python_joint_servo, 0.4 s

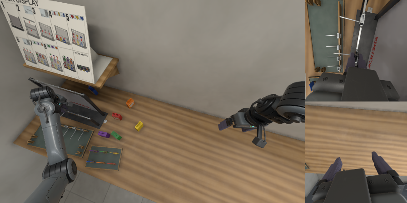R joints -34 127 24 125 -60 16 148, 391 -349 306, 0 0 -100, 0 -100 0, 94. L joints 17 21 23 86 3 -102 44, 484 583 162, 6 24 -97, 97 -25 0, 12. Torso joints 512. Head 4 62. Camera 224 4 826, 47 3 -88, 7 -100 0
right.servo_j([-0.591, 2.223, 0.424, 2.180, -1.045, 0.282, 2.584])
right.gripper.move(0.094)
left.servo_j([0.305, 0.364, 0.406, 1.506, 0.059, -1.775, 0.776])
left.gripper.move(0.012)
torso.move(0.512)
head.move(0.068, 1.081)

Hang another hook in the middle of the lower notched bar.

left.servo_j([0.294, 0.354, 0.411, 1.494, 0.062, -1.742, 0.774])
left.gripper.move(0.000)
